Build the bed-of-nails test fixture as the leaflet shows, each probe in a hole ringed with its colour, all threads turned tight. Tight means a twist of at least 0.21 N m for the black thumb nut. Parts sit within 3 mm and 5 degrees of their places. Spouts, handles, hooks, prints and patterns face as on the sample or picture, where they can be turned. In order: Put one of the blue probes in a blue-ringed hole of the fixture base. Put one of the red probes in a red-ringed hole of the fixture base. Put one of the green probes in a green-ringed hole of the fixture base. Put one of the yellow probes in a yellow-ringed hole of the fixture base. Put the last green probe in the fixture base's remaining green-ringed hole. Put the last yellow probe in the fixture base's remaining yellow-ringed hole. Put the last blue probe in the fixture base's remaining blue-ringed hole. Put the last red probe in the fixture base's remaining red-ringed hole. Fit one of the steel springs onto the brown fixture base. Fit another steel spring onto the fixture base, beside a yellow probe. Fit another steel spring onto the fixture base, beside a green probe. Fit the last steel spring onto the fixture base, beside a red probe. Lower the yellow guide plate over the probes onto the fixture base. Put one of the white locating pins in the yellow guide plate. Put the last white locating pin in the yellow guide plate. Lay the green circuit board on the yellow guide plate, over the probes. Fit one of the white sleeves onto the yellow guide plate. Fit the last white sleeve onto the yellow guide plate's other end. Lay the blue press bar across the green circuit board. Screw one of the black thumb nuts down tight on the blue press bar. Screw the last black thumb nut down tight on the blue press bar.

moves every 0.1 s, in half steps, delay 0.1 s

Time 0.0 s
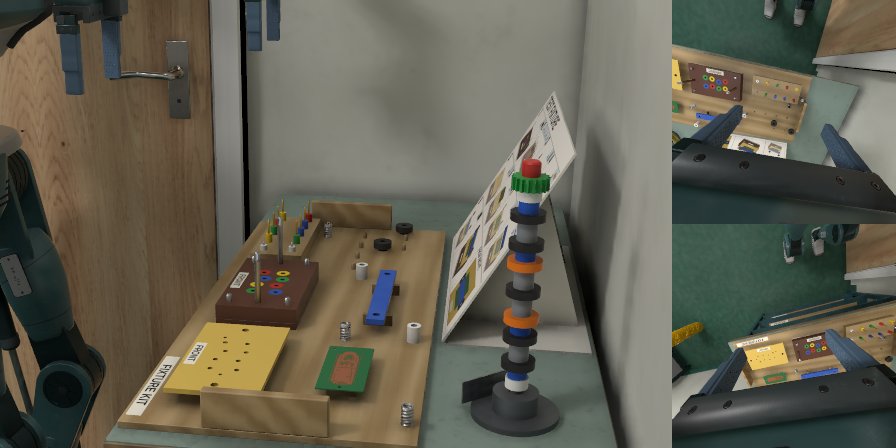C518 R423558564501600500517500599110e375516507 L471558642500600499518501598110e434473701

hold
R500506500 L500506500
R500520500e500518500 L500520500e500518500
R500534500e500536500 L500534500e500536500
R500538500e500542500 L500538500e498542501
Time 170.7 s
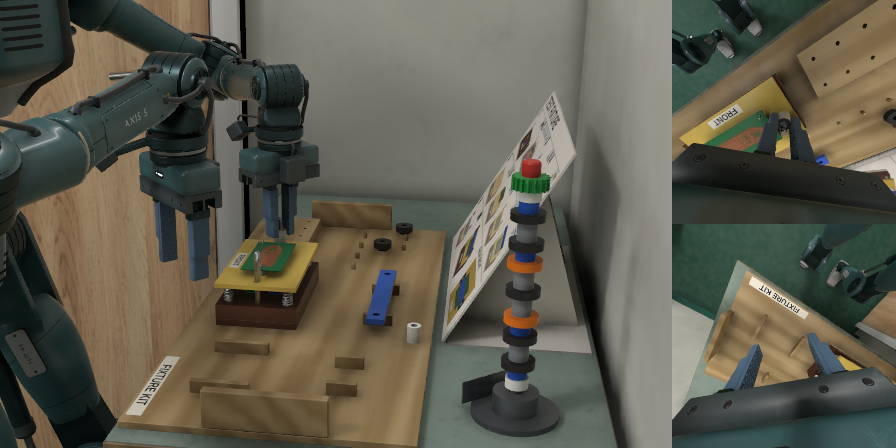C518 R456604520501600500441501580064e420561455 L479621597500600500580500560017e448571666

L500502500
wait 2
R508492502500502500464 L500502500500500500510
R518486507502504498500 L500498500500500500506
R545492516506506494500 L500484500
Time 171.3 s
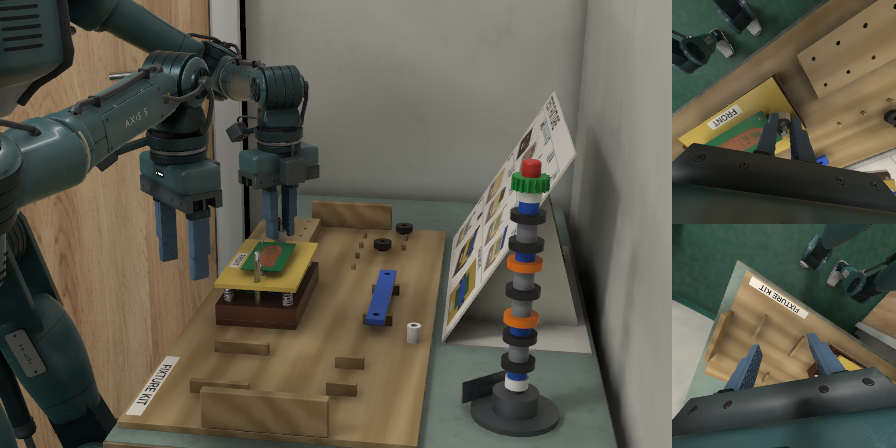C518 R457603521501600500441501581057e421560455 L479621597500600500580500560026e448571665

R569504525508508490500 L500464502
R583510529508508488500 L499444516
R587512531508508488500 L493436536
R589512532508510488500 L489448565
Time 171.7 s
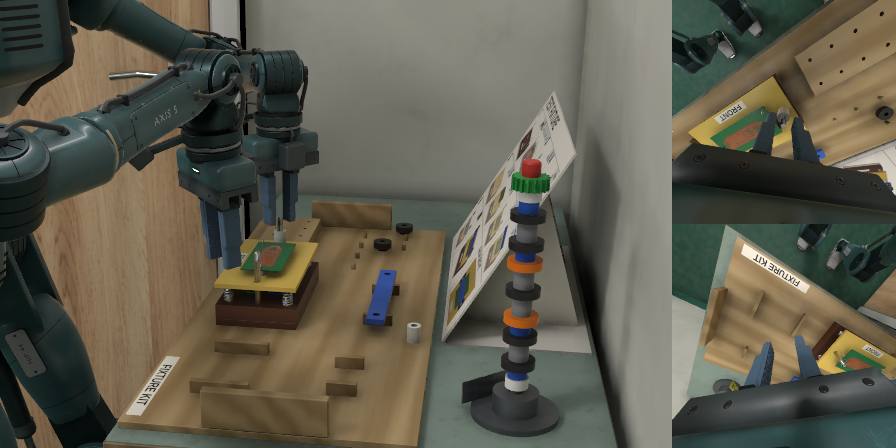C518 R472604526508600505446500584028e427562462 L479612599500600499580500560023e449567669

R591512532507510486500 L485470589
R591512532507510486500 L484484599
R591512532507510486500 L484486597
R589512533507510486500e534500545 L485488587
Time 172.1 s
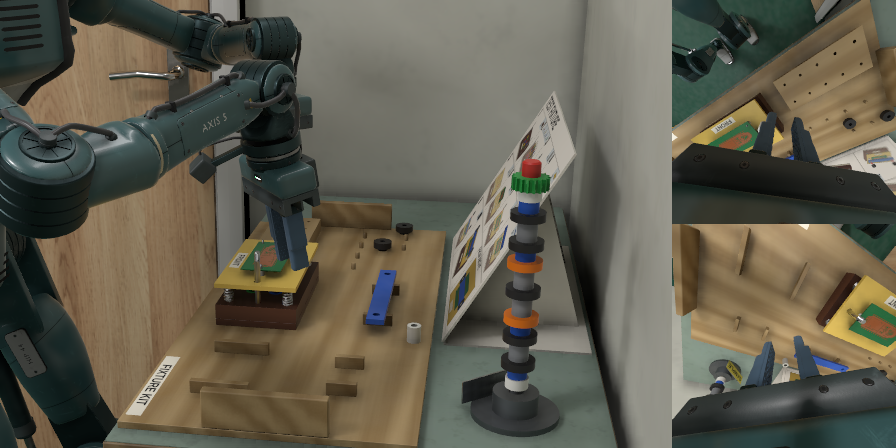C518 R492607533518598510453500588028e435564472 L476605619501600500580500560023e437558686

R591514532505510486500e532498547 L489490574
R589518531505510486500e530502551 L494502548
R585522531505510486500 L497514524
R573532527505510486500 L498512508
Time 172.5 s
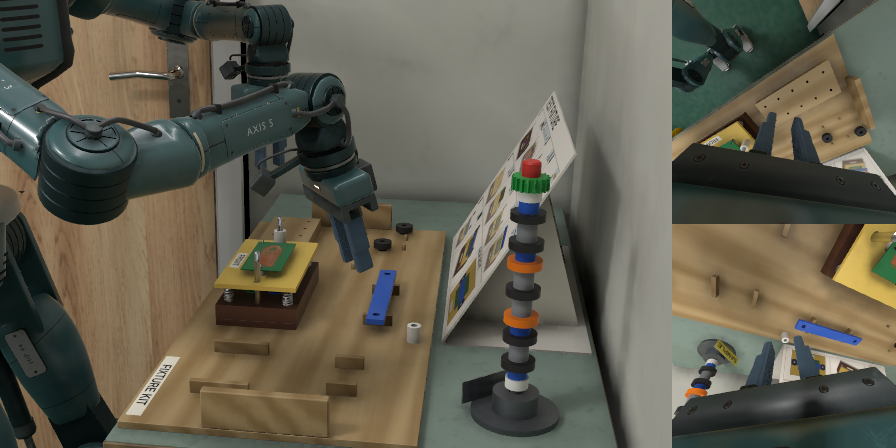C518 R512610540529595512459500591028e442564483 L473604632500600500580500560023e429552693

R561542522504508488500 L500504502
R541548514
R526550509
R518552505 L500500500
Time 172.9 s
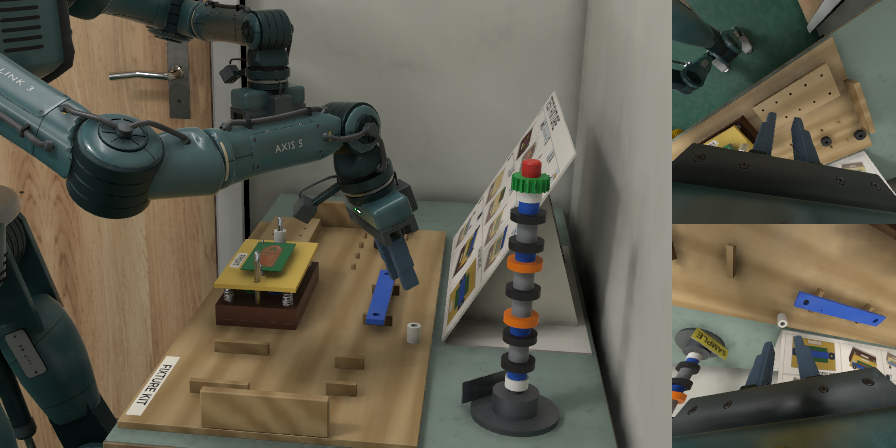C518 R524621544535593513464501593028e444567493 L473605633500600500580500560023e428552694

R510550504
R504540504
R502528502
hold
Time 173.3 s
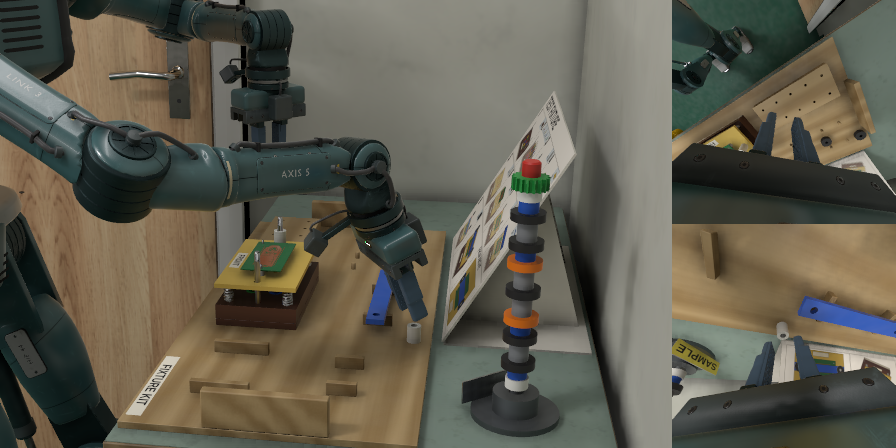C518 R526629545535593513463501593028e444570497 L473605633500600500580500560023e428552694

R500504500
hold
hold
R500500498502500500500
hold
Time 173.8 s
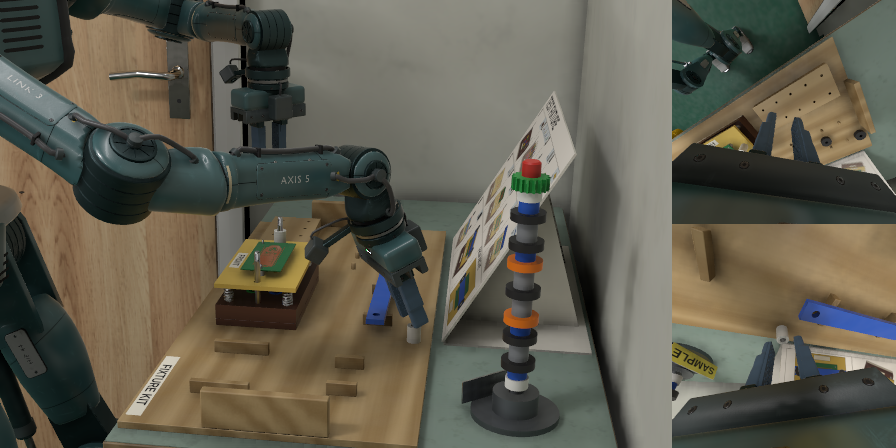C518 R526630545535593513463500593028e444570497 L473605633500600500580500560023e428552694

R500500500
hold
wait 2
R500510500
R500522502498500498500
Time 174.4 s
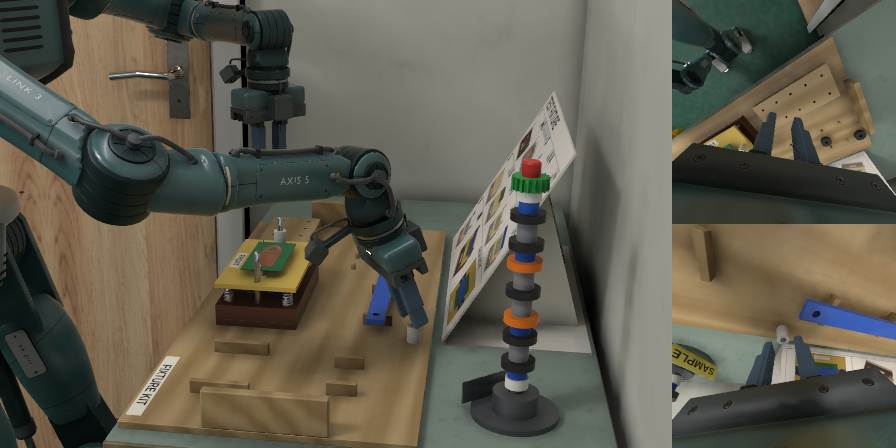C518 R526631545535593514463500593028e443570497 L473605633500600500580500560023e428552694

R500524502
R502518500
R502510500
hold
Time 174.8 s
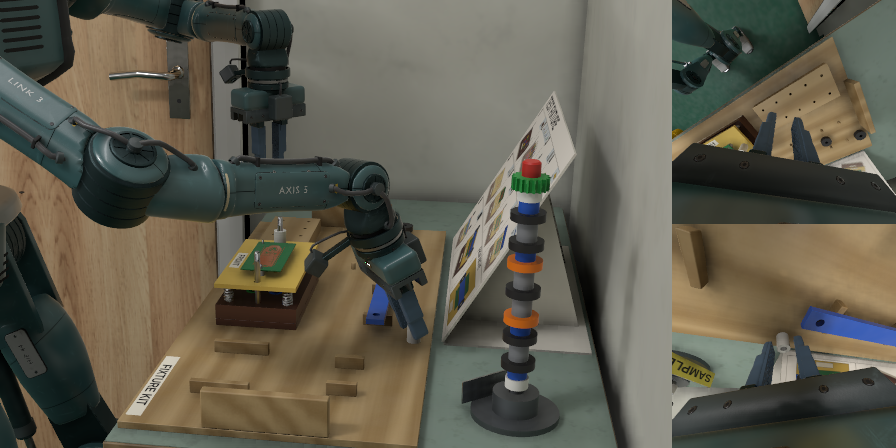C518 R526635545536592513463501593028e443572499 L473605633500600500580500560023e428552694

hold
R500500500500500500483
hold
hold
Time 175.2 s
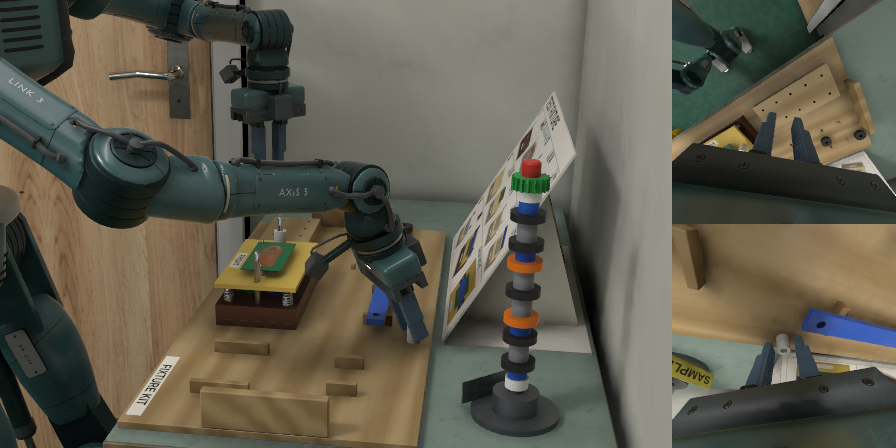C518 R526635545536592513463501593021e443572499 L473605633500600500580500560023e428552694

hold
hold
R500500500500500500493
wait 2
R498484500500500500504
R494464500
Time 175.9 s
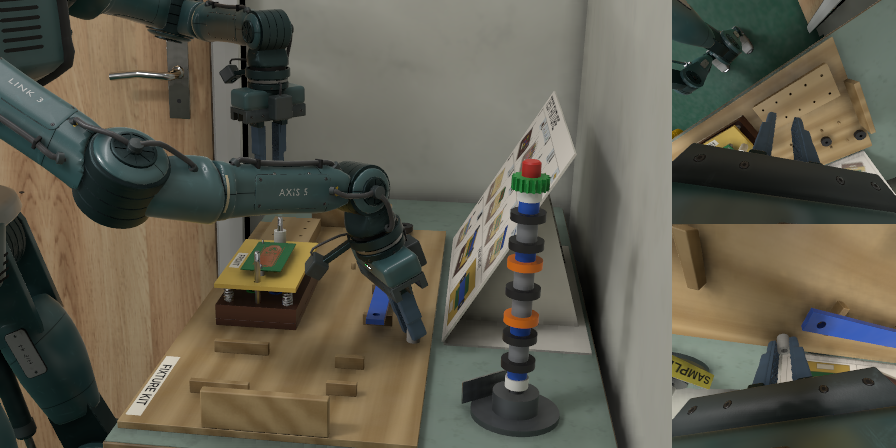C518 R526634545536592513463501593016e443571499 L473605633500600500580500560023e428552694

R482442505e501482466
R466428507500498500500
R445432514500492500500
R429446519500488500500
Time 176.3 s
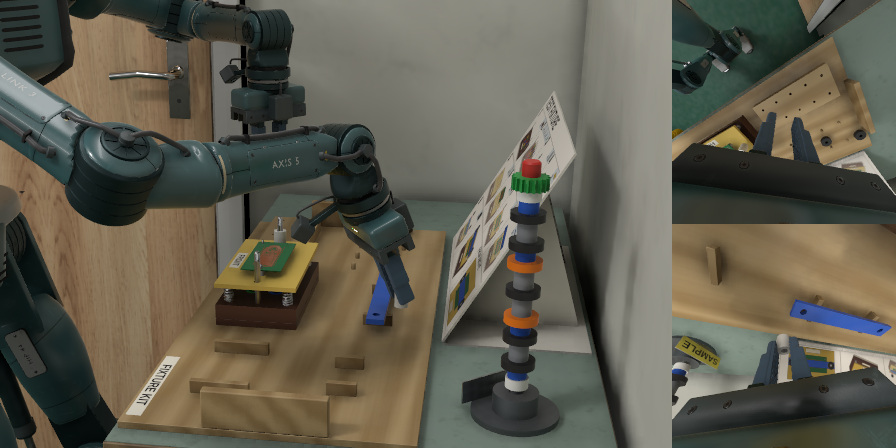C518 R518620547536592514461502592016e442568489 L473605633500600500580500560023e428552694

R417460521500486502500
R409468524500486502500
R407474524500486502500
R409474524500486502500e485500473
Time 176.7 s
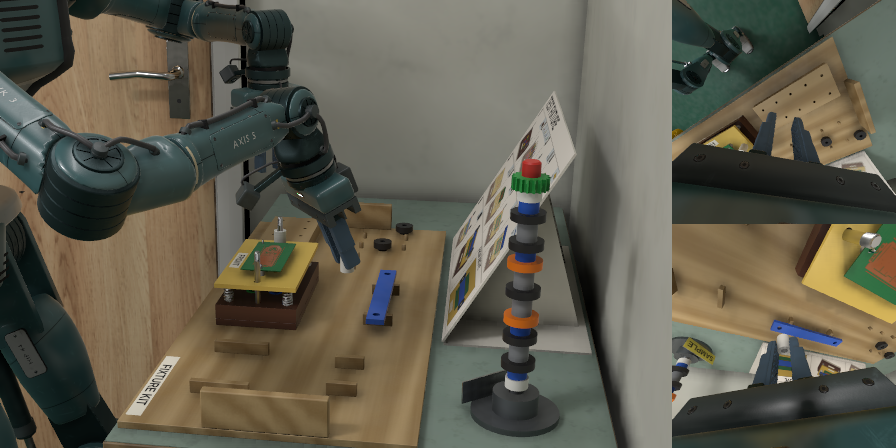C518 R499612552535592517452502588016e437570481 L473605633500600500580500560023e428552694

R409474526500486502500
R411474524500486502500
R421478521500488502500
R437484517500490502500
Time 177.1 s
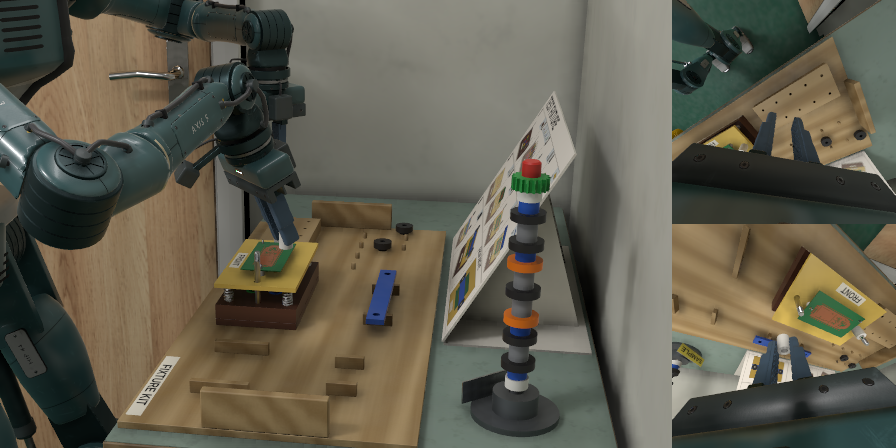C518 R480606557532592521443501582016e435570477 L473605633500600500580500560023e428552694

R460500512
R480512507500496500500
R494512504500498500500
R498508500
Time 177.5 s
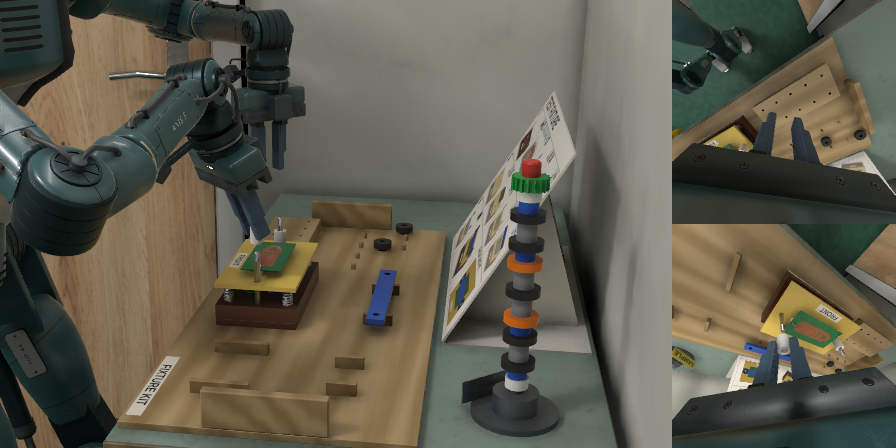C518 R475607559531593522441501580016e434571477 L473605633500600500580500560023e428552694

R500506500
R500504500
hold
hold
